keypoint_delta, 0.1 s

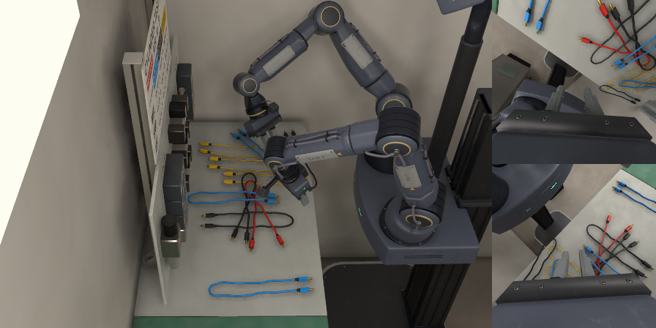R 94 1288 1355, 40 84 -37, -68 1 -73, 20. L 154 1256 1133, 31 93 19, -56 1 83, 39. Base. Camera 1466, 0 71 71, 100 0 0

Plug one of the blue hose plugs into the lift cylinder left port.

R472527472517495522530494512 L503505484504497506510496510 B500500500
